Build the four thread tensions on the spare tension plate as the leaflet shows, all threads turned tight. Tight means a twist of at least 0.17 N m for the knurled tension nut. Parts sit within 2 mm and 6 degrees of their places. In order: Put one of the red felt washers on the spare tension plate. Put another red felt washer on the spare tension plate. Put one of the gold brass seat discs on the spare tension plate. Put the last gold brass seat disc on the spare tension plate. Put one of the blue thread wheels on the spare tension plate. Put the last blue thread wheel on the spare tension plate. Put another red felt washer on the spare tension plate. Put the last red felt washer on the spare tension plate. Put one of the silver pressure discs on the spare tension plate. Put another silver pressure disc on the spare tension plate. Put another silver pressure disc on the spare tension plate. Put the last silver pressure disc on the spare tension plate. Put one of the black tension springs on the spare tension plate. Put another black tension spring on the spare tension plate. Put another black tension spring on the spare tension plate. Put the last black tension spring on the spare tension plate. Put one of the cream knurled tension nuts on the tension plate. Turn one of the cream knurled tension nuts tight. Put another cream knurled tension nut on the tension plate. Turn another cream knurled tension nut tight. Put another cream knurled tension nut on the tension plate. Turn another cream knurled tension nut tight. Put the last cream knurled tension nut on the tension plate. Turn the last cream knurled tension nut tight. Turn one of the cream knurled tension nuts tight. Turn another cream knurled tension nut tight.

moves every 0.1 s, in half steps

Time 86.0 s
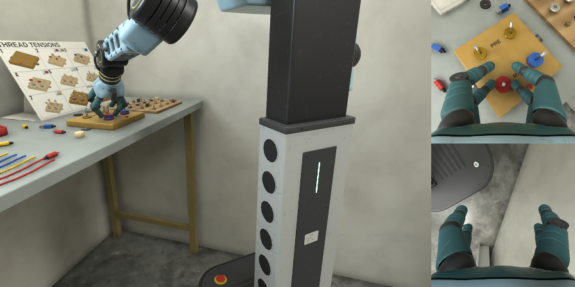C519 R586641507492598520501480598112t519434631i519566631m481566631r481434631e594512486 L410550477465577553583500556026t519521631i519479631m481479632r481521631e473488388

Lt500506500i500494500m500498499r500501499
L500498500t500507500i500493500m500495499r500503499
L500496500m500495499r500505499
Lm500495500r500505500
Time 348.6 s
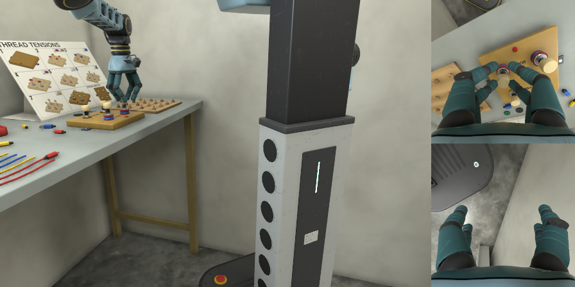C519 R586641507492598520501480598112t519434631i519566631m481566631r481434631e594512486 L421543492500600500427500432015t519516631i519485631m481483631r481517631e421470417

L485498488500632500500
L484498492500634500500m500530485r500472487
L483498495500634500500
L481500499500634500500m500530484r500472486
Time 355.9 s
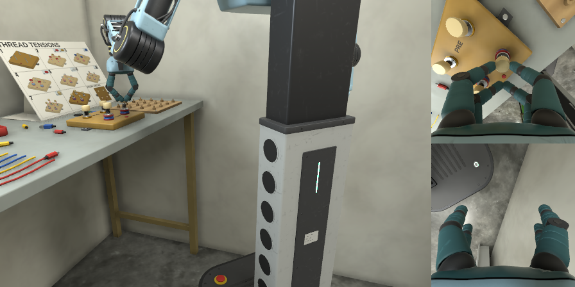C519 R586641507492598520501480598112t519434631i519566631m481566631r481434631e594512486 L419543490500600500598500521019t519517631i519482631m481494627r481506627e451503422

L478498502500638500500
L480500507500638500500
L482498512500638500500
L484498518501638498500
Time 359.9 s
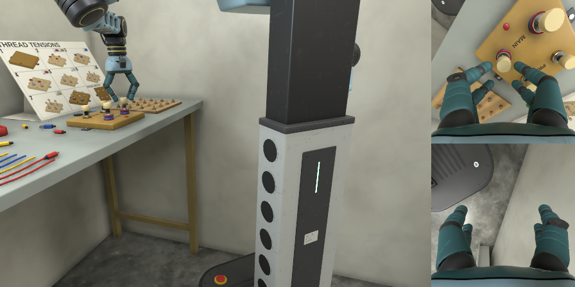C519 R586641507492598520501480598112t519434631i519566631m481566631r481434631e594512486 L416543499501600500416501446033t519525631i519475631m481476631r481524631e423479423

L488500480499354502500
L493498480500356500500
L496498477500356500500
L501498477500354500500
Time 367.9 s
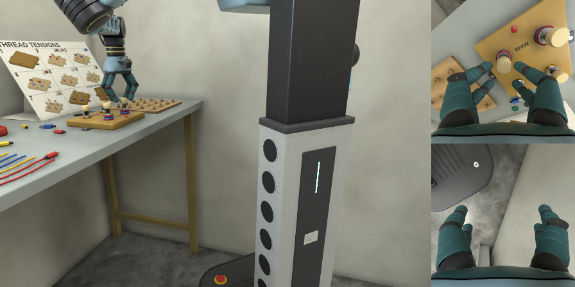C519 R586641507492598520501480598112t519434631i519566631m481566631r481434631e593512486 L415544498500600500432500427034t519525631i519475631m481476631r481524631e425482423

L490500481500360500500e527530485
L494500478500360500500e534534485
L498498478500360500500
L503498475499360502500
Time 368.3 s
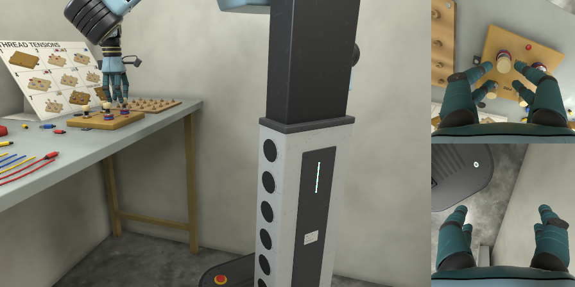C519 R586641507492598520501480598112t519434631i519566631m481566631r481434631e593512486 L414544494501600500511500401034t519525631i519475631m481476631r481524631e431488420

L510498476499358502500
L514500480499358502500
L517500483500360500500
L520500487500360500500
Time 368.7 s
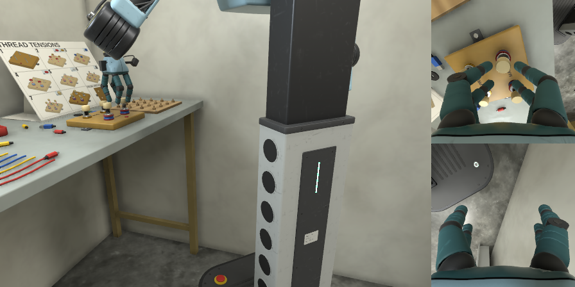C519 R586641507492598520501480598112t519434631i519566631m481566631r481434631e593512486 L416544491500600501583500444033t519525631i519475631m481476631r481524631e440495419

L523500490500360500500
L526500495498360499500
L523500501498360499500
L523498507497360501500
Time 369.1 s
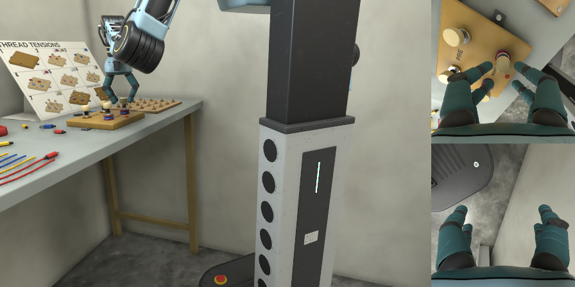C519 R586641507492598520501480598112t519434631i519566631m481566631r481434631e593512486 L419544490501600501597499526033t519525631i519475631m481476631r481524631e453504423

L523498511499358502500
L520498514499358502500
L517500517499360502500
L512500520498360499500
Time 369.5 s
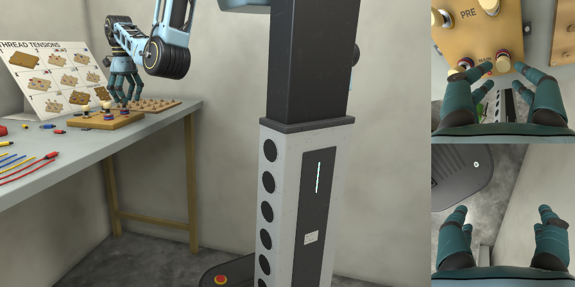C519 R586641507492598520501480598112t519434631i519566631m481566631r481434631e593512486 L422544492500600501543499590033t519525631i519475631m481476631r481524631e466511433

L508500523499360502500e562512578
L503498525499360502500e556506580
L497498525499360502500e563496596
L494498521499368502500e558488598
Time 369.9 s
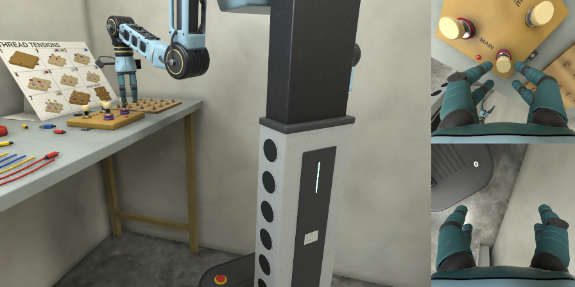C519 R586641507492598520501480598112t519434631i519566631m481566631r481434631e594512486 L423544496501600501460500592033t519525631i519475631m481476631r481524631e477512448

L494500515497408501500
L497498507497454501500
hold
hold
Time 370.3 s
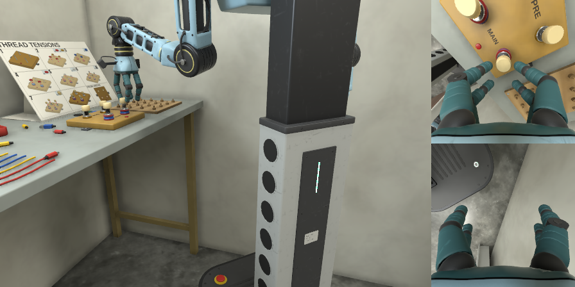C519 R586641507492598520501480598112t519434631i519566631m481566631r481434631e594512486 L422544498500600500434501575033t519525631i519475631m481476631r481524631e482510457

hold
L501500498502502501500t500494500i500505500m500505500r500495500
L501500498502504501500t500489500r500490500
L501500498500506500500t500495500i500505500m500505500r500496500
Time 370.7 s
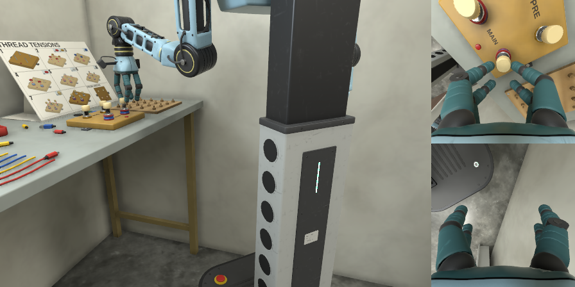C519 R586641507492598520501480598112t519434631i519566631m481566631r481434631e594512486 L422544498500600500435500576024t519519632i519479631m481480631r481519631e482511456

L501498498500508500500t499500500i500505500m500505500r500495500
L501500496500510500500t500501499i500505500m500505500r500496500
L502500494500520500500t500496499i500503499m500502499r500498499
L506500491500558500500t500492498i500508497m500506498r500494498
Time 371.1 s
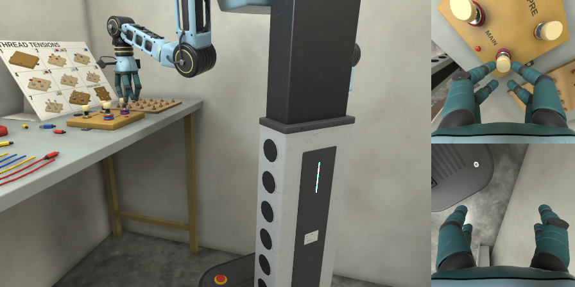C519 R586641507492598520501480598112t519434631i519566631m481566631r481434631e594512486 L422544497500600500443500582021t519519631i519481631m481484631r481515630e482511456

L506498485500598500500t500492498i500509496m500507497r500493497e470510441
L506498479500628500500t500493498i500511496e455508422
L501498475500640500500t500493498i500513496m500506498r500494498e445504416
L497500475501642498500t500492497i500515495m500505498r500495498e440498418
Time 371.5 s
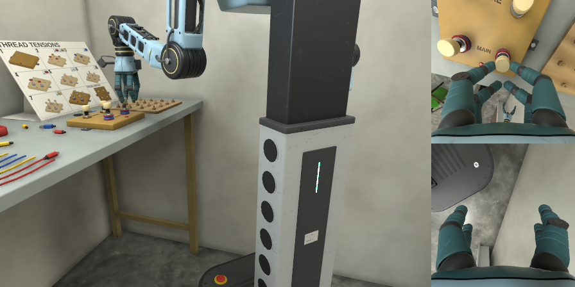C519 R586641507492598520501480598112t519434631i519566631m481566631r481434631e593512486 L423544494500600499514501599020t519517631i519481631m481491628r481508628e475512444

L492500477501642498500t500491497i500516494m500505498r500495498e435490420
L487500480501642498500t500490496i500517493m500505497r500495497e429482425
L483498483501642498500m500504498r500496498
L479498487501642498500
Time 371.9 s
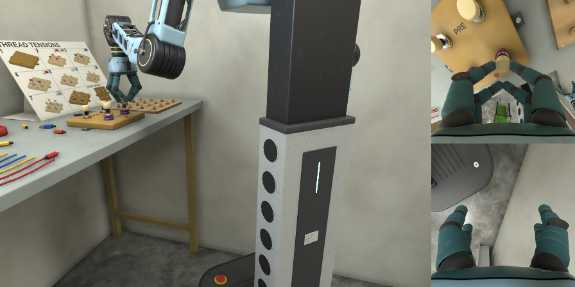C519 R586641507492598520501480598112t519434631i519566631m481566631r481434631e593512486 L421544490500600499584501554019t519517630i519482631m481493627r481506627e463510431

L477500493503642499500
L477500498503642499500
L477498504501642498500
L479498509500642500500
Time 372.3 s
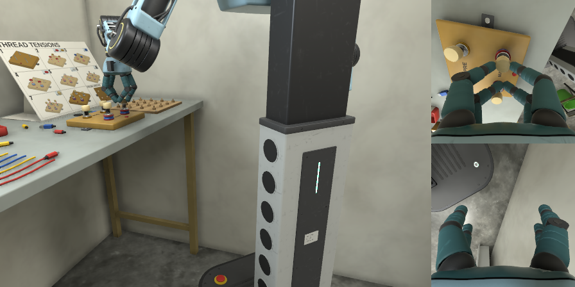C519 R586641507492598521501480598112t519434631i519566631m481566631r481434631e593512486 L417544490500600499596500471019t519517630i519482631m481493627r481506627e450503423

L481498514500642500500
L484498518501642498500
L489498522501642498500
L493498523501642498500
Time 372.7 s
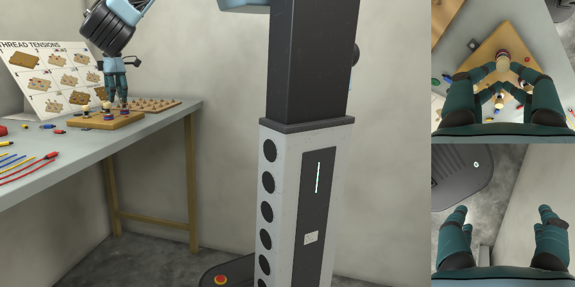C519 R586641507492598520501480598112t519434631i519566631m481566631r481434631e593512486 L414544492500600499540499408019t518517630i519482631m481493627r481506627e438494420

L499498523503640499500
L504498523501640498500
L510498523501640498500
L513498520500642500500
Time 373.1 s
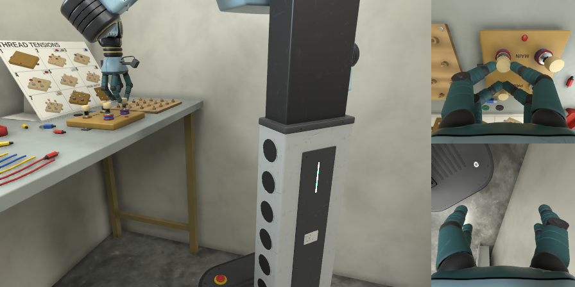C519 R586641507492598520501480598112t519434631i519566631m481566631r481434631e593512486 L414544497500600499457499410019t518518630i519482630m481493627r481506627e429486422

L519498518502642501500
L522498515501640498500
L524498510501640498500
L526498506501640498500e483478504
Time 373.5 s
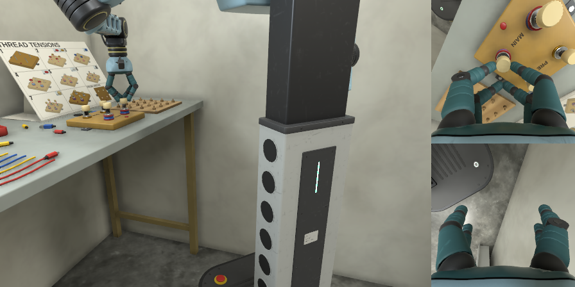C519 R586641507492598520501480598112t519434631i519566631m481566631r481434631e593512486 L417544499500600500403500474019t519518630i519482630m481493627r481506627e424480424

L526498500500642500500
L526498495500642500500
L523498490500634500500
L516498491500592500500
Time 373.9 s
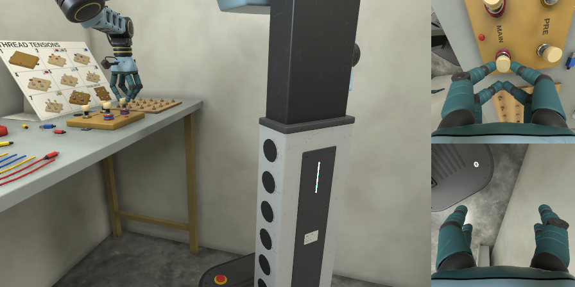C519 R586641507492598520501480598112t519434631i519566631m481566631r481434631e594512486 L421544499500600500416500554019t519518630i519482630m481493627r481506627e421476424

L509498495500546500500
L503498497
hold
hold
L501498498500496500500t500492498i500512496m500503499r500497499
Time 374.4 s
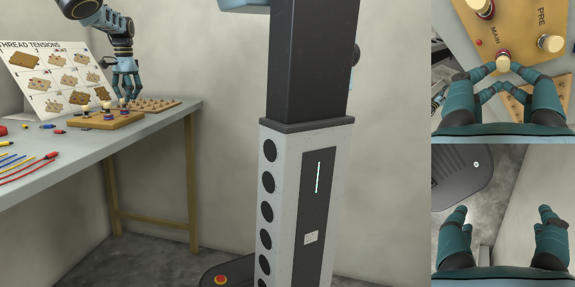C519 R586641507492598520501480598112t519434631i519566631m481566631r481434631e594512486 L421544498500600500423500563019t519518630i519482630m481493627r481506627e421474423

L500498500500486500500t500497499i500504499m500501500r500499500
L495498502500448500500t500501500i500499500m500499500r500501500
L487500506500406500500t500503500i500497500m500497500r500503500
L481500503500376500500t500505500i500495500m500495500r500505500e516530502
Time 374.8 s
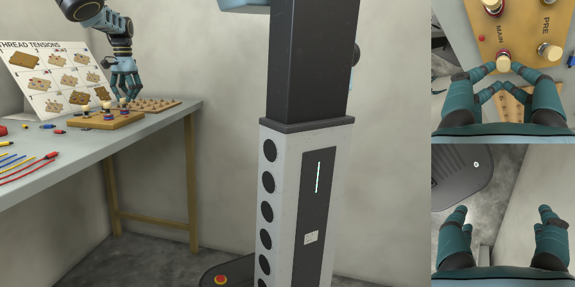C519 R586641507492598520501480598112t519434631i519566631m481566631r481434631e594512486 L420544499500600500409500541023t518520631i519480631m481492627r481507627e421476424

L480498501502364501500t500506500i500493500m500489502r500512502
L480498496502362501500t500503500i500496500m500488503r500513503
L481498493500362500500m500489503r500511503
L483500489500362500500m500493502r500507502
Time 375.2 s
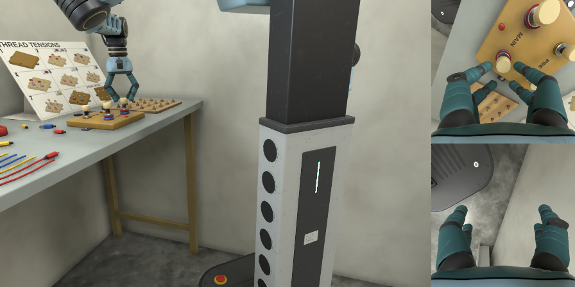C519 R586641507492598520501480598112t519434631i519566631m481566631r481434631e594512486 L416544499500600500408501460033t518524631i519475631m481480630r481520630e424481423

L486500486500362500500m500496501r500504501e527532491
L488498482499362502500e532536489
L494498478499362502500m500498500r500502500
L496498477499362502500
